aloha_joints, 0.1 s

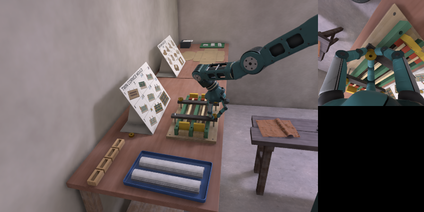R joints -40 46 30 -23 -109 -36, 459 262 90, 0 0 -100, 27 96 0, 22, tips 0 -19 151, 16 9 151, -17 10 151. Torso joints 835. Base. Camera -500 626 701, 88 -8 -47, -13 -99 -8
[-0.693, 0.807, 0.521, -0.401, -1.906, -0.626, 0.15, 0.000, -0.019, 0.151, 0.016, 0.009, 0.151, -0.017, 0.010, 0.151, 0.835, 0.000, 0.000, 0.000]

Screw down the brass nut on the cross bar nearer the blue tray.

[-0.695, 0.793, 0.552, -0.420, -1.911, -0.661, 0.11, 0.000, -0.020, 0.151, 0.016, 0.009, 0.151, -0.017, 0.010, 0.151, 0.835, 0.000, 0.000, 0.000]
